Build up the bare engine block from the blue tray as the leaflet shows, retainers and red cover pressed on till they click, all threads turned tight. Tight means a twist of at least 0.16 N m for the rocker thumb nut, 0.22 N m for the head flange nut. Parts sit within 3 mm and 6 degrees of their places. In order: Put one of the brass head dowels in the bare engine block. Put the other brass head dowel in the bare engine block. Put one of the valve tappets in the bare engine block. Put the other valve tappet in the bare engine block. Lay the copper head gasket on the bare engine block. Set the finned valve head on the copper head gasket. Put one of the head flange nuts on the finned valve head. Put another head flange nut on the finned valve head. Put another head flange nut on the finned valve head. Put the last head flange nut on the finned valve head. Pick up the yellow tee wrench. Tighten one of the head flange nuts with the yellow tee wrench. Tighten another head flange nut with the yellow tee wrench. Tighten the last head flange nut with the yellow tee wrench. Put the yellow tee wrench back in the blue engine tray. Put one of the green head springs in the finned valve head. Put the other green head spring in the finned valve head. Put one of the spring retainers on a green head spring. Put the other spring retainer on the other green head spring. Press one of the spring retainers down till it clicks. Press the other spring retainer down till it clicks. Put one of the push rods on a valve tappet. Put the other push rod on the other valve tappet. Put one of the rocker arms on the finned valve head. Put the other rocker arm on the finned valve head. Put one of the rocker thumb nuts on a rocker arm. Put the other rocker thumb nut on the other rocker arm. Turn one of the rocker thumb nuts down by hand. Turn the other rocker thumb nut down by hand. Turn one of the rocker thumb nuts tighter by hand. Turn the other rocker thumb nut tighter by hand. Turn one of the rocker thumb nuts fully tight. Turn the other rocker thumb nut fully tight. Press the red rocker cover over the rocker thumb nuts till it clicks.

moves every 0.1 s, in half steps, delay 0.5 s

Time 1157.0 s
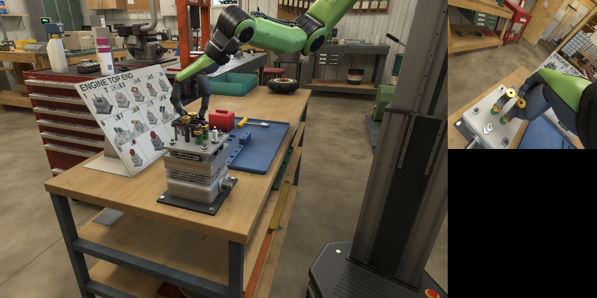C525 R481550415500600497400500507028t515525625i524568626m506568625r490541566e560509467

R500500500504492501500
hold
hold
R500500500500500500500
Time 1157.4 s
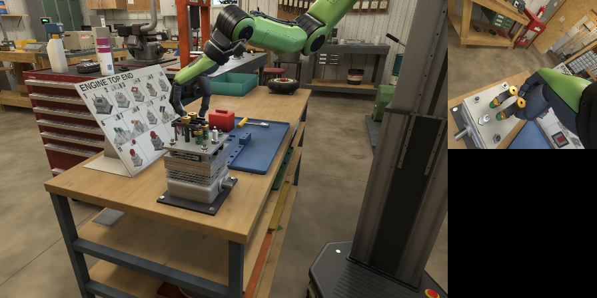C525 R481550415499599510401500486028t515525625i524568626m506568625r490541566e560508465

hold
hold
R501500497t500505500i500495500m500496500
Rt500506500i500494500m500495500
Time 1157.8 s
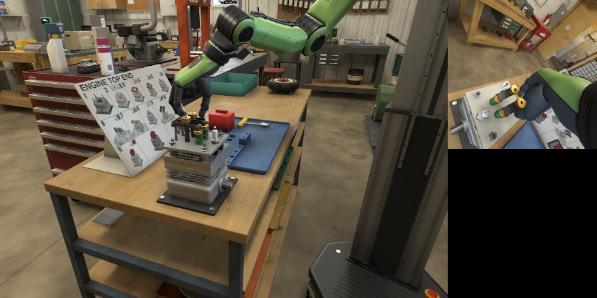C525 R481550415497599514402500479028t515525625i524568626m506568625r490541566e560509465

Rt500506500i500494500m500495500
Ri500494500m500495500
Rt500501500i500493500m500499500
Rt501512497i499494498m500496498
Rt503531488i498486494m499487494r500500498
Rt506545476i496479490m499480490r500500497
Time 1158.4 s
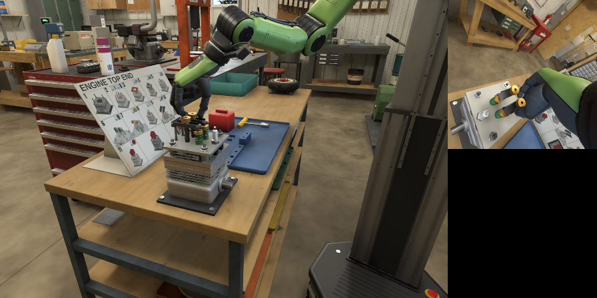C525 R481550415497599514402500479019t515529625i524563626m506564625r490541566e560509465

R500498500496506499500t505537482i497483492m499484492
R498498501491514499500r500500497
R498498501489518499500t506535483i497482493r500500497
R498498501487520500500t508537482i496482493m499483492
R498496501487520500500t510541477i496480491m500481490r500501497
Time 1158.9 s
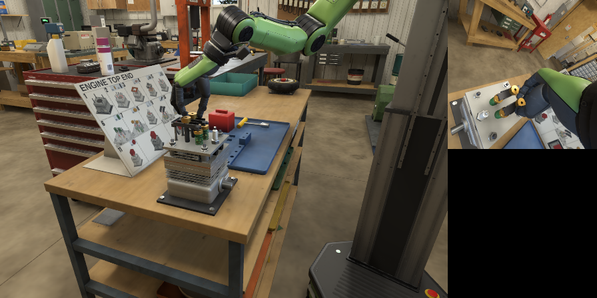C525 R481550415497599514402500479015t514531625i524561626m506562625r490541565e560509465

R499496503489518499500t512545474i495477490m500479489
R498498501494510500500t513546472i494477489m498478488r500501497
R499498496t513549470i491476489m497475487
Rr500501498
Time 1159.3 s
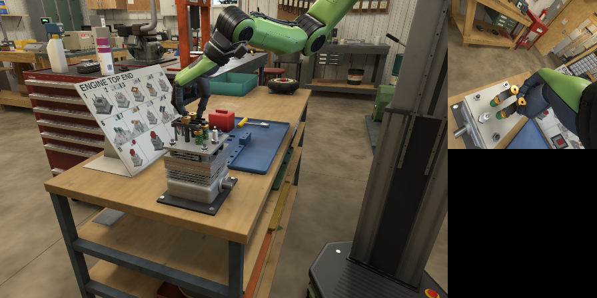C525 R482551415499600510401500487013t512533624i525560625m506562625r490541561e560509465

hold
R498498501498502501500t517549470i494476488
R498498501496506499500
R499498503496508499500
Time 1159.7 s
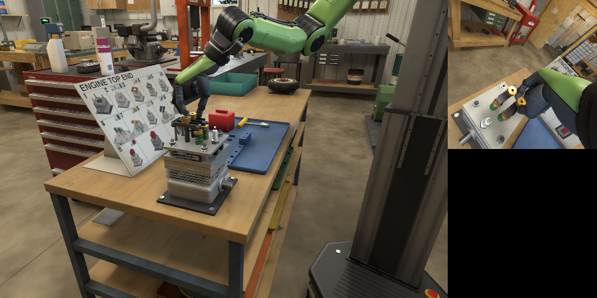C525 R482551415500600502400500499010t510534624i528557624m505561624r490542558e560509466

R499498503494510500500t519549469i494475487
R499498503494510500500
hold
hold
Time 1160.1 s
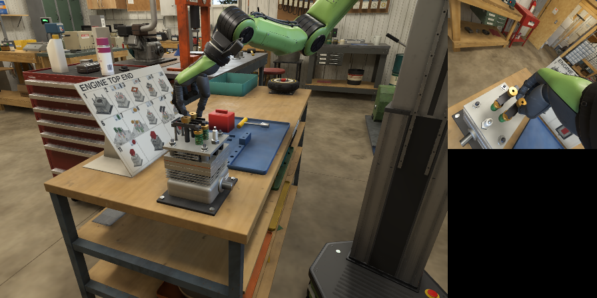C525 R482550415500600502400500499011t508534624i525558625m505561625r490543556e560509466

R499496503494510500500t521549469i494475487
R499492503490516501500
R499492503492514501500t523550467i494473486m500473485
hold
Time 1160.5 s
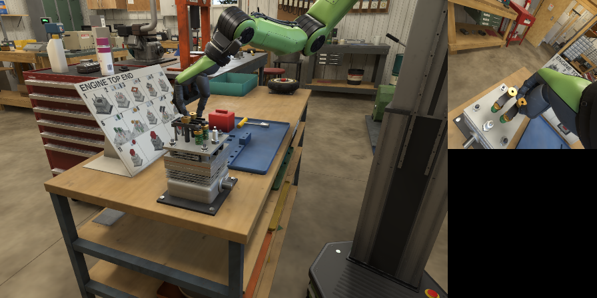C525 R482550415500600498400500505011t507534624i525557625m505561625r490543556e560509467

hold
hold
hold
hold
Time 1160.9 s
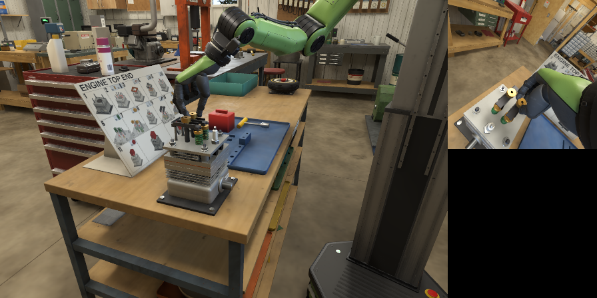C525 R481550415499600494401500511011t506533623i524558625m505561625r490543556e560509467

hold
hold
R501498502t511529489i497485494m500486494
R501500502t499500500i500499500m500499500
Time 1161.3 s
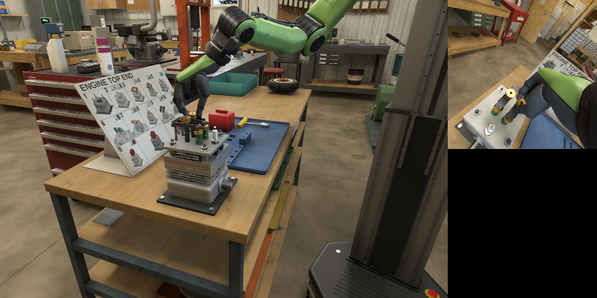C525 R481550415499600493401500512012t512533624i524559626m505561625r490543556e560509467

Rt500499500i500501500m500501500
Rt500498500i500503500m500503500
Rt501498499i499504499m500503499
R501498502t502493499i500507499m500507499r500499502
R500480500502500499500t503493500i500508500m500508500r500499505
R502458499504500499500t502496500m501504500r500499505
R501442497506500498500t502500500i500502500m501500500r500499506
R499442498506500498500r500499505
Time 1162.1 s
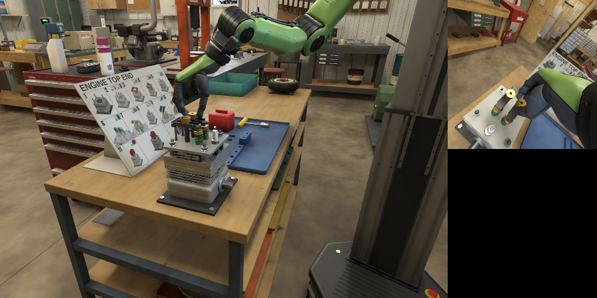C525 R481550415499600492401500513018t511529625i524561626m505563626r490543556e560509467

R500462500504500499500r500499504
hold
R500498500
hold
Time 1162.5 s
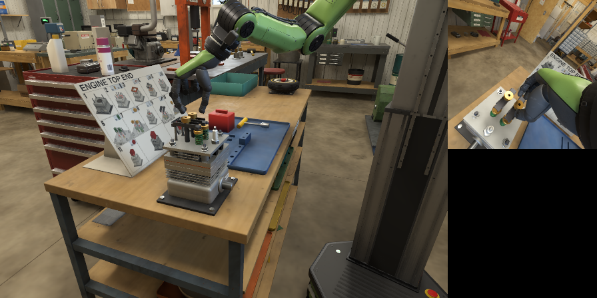C525 R481546415499600494401500513032t514523624i524569626m506571625r490542560e559508467

hold
hold
hold
hold
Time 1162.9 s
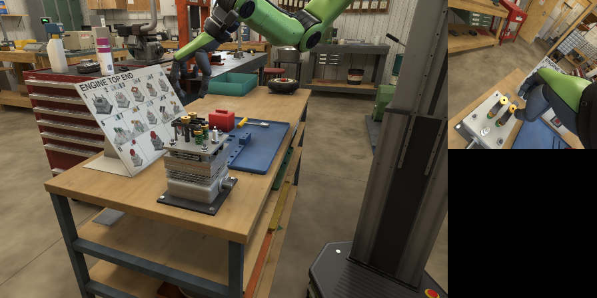C525 R481538415500600497401500513030t515524624i524569625m506570625r490540565e557506466

Rt500493502i500510501m500504501r500500502
Rt499474501i500531497m500520500r500502516
Rt500454492i499545490m499537495r498525542
Rt500452483i497546482m498550485r497562545
Rt500466481i497530484m498536486r497586518
Rr500564495
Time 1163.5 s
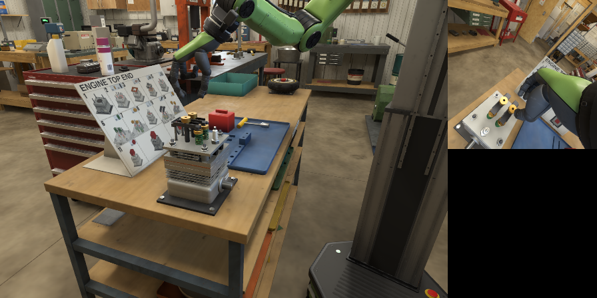C525 R481538415500600497401500513031t515524624i524570625m506570625r490540566e557506466

Rt501495495i500505497m499509494
Rr501508495
R502500499500498500500t500503503i500496504m500496504r500497504
R504496499504494501500t500510509i500487511m500488510r500489509
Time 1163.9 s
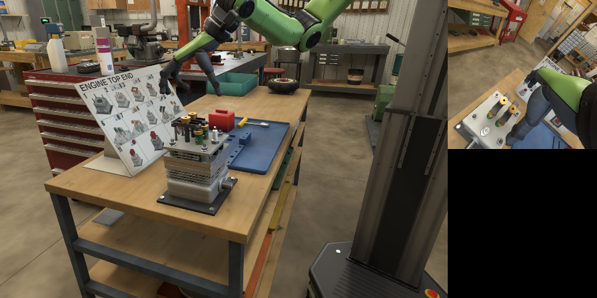C525 R481538415500600497401500513096t515473615i522621613m505616617r487583616e557506466

R508494498508488499500t500512509i500487510m500488509r500488510
R513504496511480501500t500510507i500486509m500488508r500487509
R517518495515472500500t500507504i500492505m500489507r500489507
R518526496517468501500i500494503m500495503r500494503
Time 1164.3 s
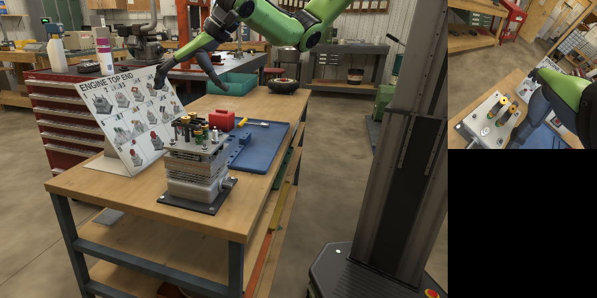C525 R481538415500600497401500513096t515464607i521630607m504630609r487630605e557506466

R518528496515470501500t500503502i500495503m500496502r500496502
R516528497511476501500t500505503
R510526497509482501500t500504502i500498501m500498501
R506516498504490501500t500513503i500489503m500494501
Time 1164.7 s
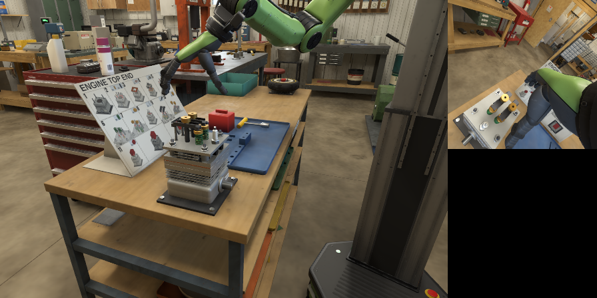C525 R483538415500600503400500502096t515477617i521614619m504614621r487615617e557507466

Rt500503501i500498500m500499500
Rt500512503i500494502m500497501
R500500500t500496500i500506499m500503500
hold
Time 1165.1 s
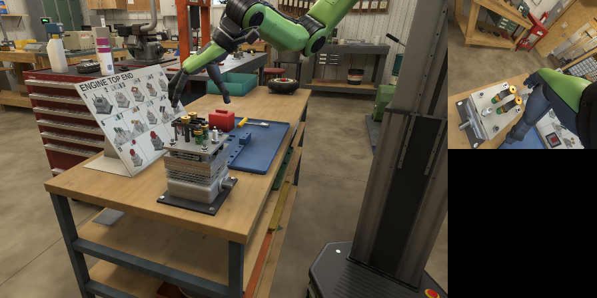C525 R487544415497599513402500482096t515482620i521608623m504609624r487609620e561509467

B500500494
B500500482
R500500500 B500500468
R499500503 B500500456
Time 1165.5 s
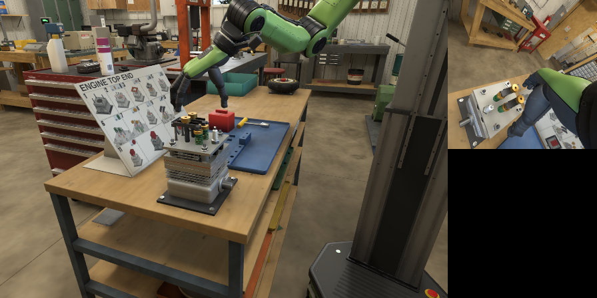C525 R487545415497599514402500479096t515493624i521602625m504605625r487609621e561510468

R499500504 B500500445
B500500436
B500500430
B500500425
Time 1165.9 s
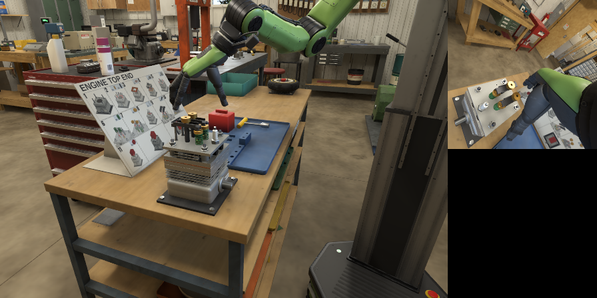C525 R485545423497599514401500483096t515486622i521608623m504608625r487609621e562510472

B500500423
R501500502 B500500423
B500500426
B500500430
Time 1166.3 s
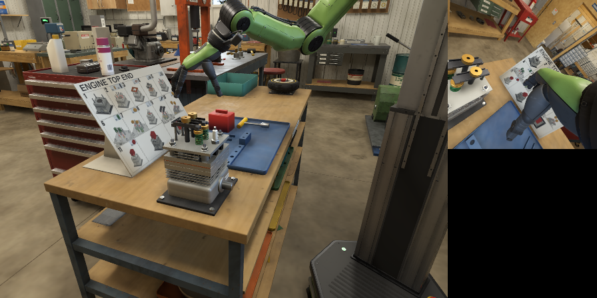C525 R482545450500599515400500499096t515486622i521608623m504608624r487609621e565510484

B500500437
R501498497 B500500446
B500500457
B500500470
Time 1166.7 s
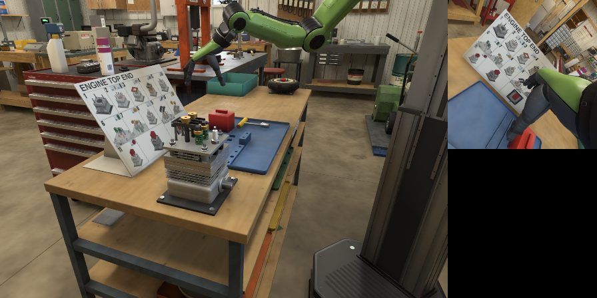C525 R486546495503599514403500524096t515486622i521608623m504608624r487609621e577510509

R499500498 B500500483
hold
R499500496
hold
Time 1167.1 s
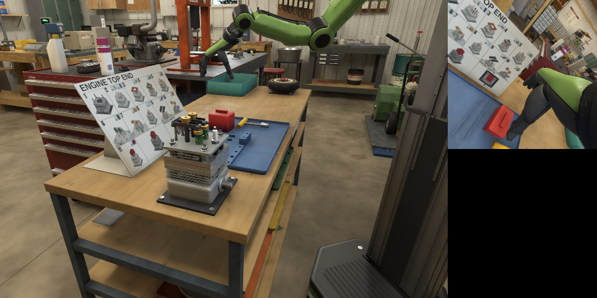C525 R495545522506599513408500540096t515486622i521608623m504608624r487609621e586510522

hold
hold
R496522501498500501500
R492550502496500501500
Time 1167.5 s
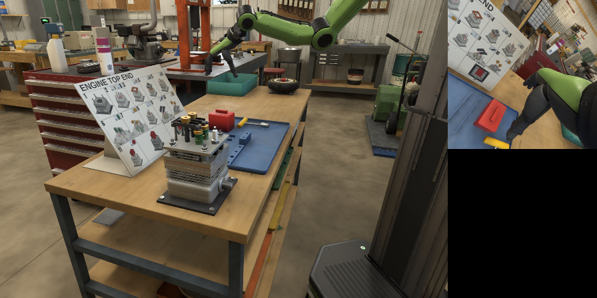C525 R497545527506599513410500543096t515486622i521608623m504608624r487609621e589510524

R492576502493500504500
R494590502491500505500
R503596501491500505500
R506592500491500505500
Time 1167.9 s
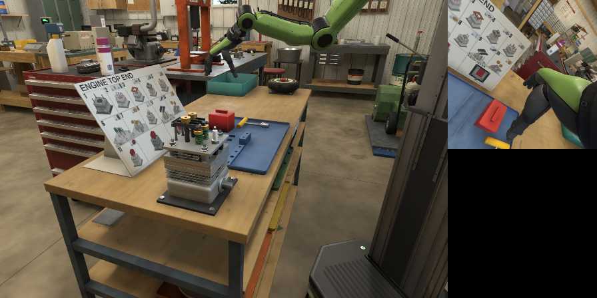C525 R497547527506599513409500542096t515486622i521608623m504608624r487609621e588510523

R509576501493500504500
R508554499
R506528500498500501500
hold
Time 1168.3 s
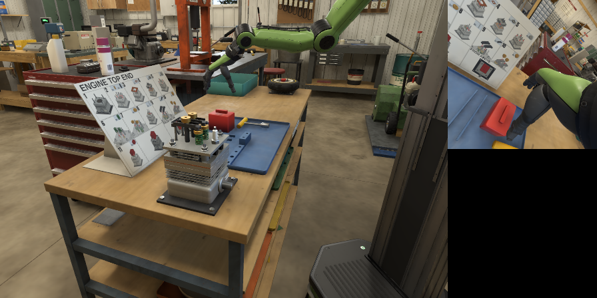C525 R495563527504600508409500542096t515486622i521608623m504608624r487609621e589512521

hold
hold
hold
hold
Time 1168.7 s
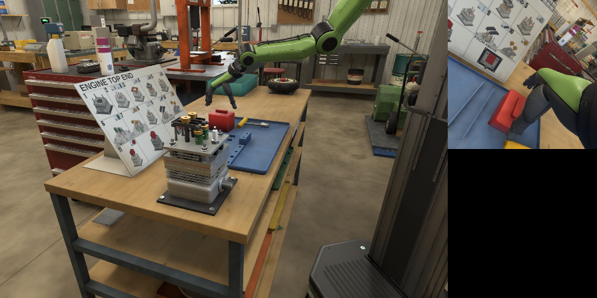C525 R497578527502600503409500542096t515486622i521608623m504608624r487609621e591514518

hold
R501500502
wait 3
R499510498497502503500
R501520497496502506500
R501532497
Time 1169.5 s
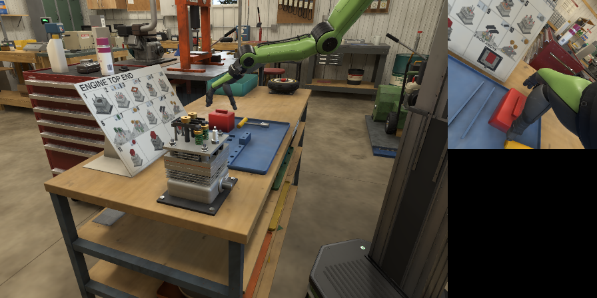C525 R497578527502600503409500543096t515486622i521608623m504608624r487609621e591514519

R501536497498498501500
R499534498498498501500
R499526498
R500514500
R500504500500500500500
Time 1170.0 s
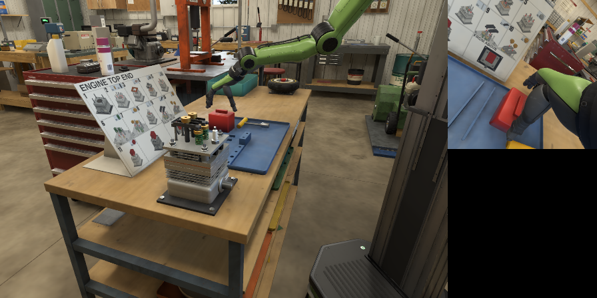C525 R497580527500600502410499543096t515486622i521608623m504608624r487609621e591514518

hold
R500500500
Rt500505502i500495502m500496501r500496501
Rt500513502i500487502m500488501r500488501
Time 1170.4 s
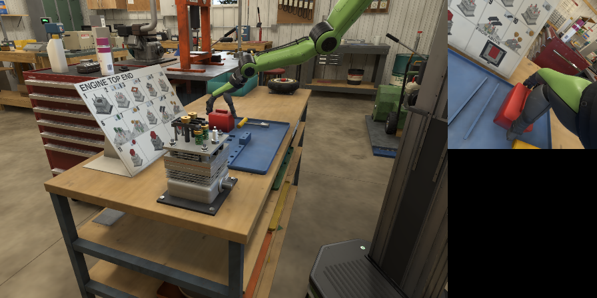C525 R497587526500600500409500542096t515486622i521608623m504608624r487609621e589513516

Ri500493502
Rt500502500i500503499m500488500r500489500
Rt500514503i500493502m500500501r500498500
Rt500530502i500483503m500497500r500496501
Rt501544500i499477503m500494500
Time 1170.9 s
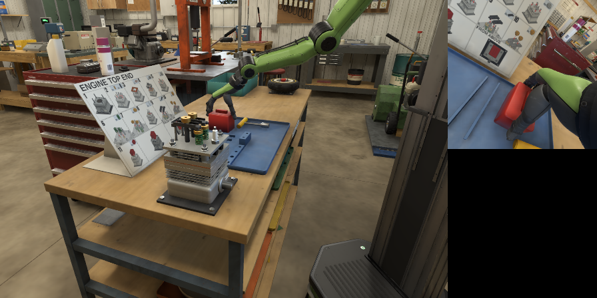C525 R497587526500600500409500542096t515487623i521607624m504607625r487608621e589513516

Rm500491500r501494501
Rt501540498i499477502m500488500
hold
Ri500478502
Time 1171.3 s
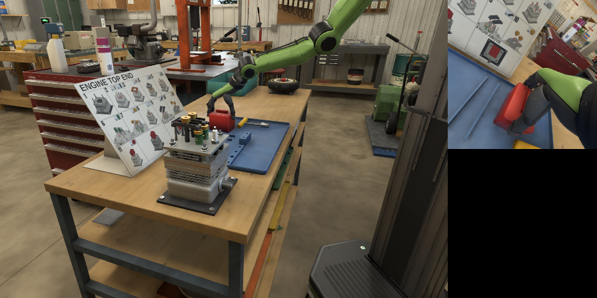C525 R497587527500600500409500542092t516493624i521602625m504597626r487597621e589513516

hold
hold
hold
R500496500
R500488500
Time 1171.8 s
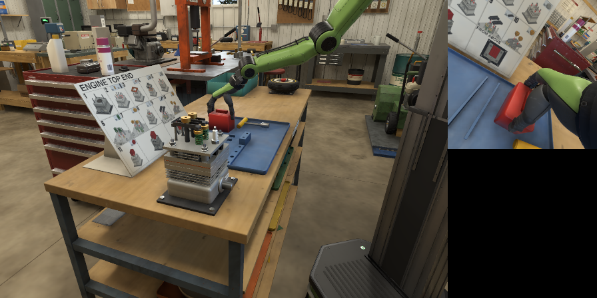C525 R497587526499600500409499542086t515497625i521599626m504599626r487599622e589513516

R500480500
R500474500502502499500
R499466498
R499466498
R501478497
R502492499500500500500t499539498r500493501
R500498500
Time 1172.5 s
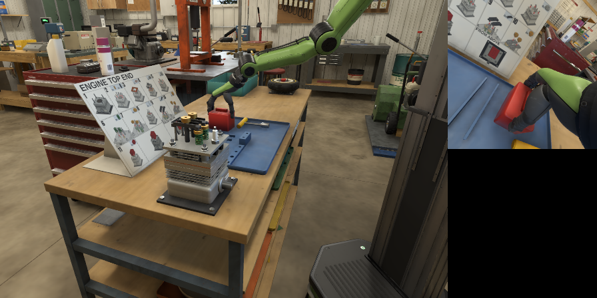C525 R497585527500600500410499543086t516497625i521599625m504599626r488599622e590514517

hold
hold
hold
R499478498502500499500
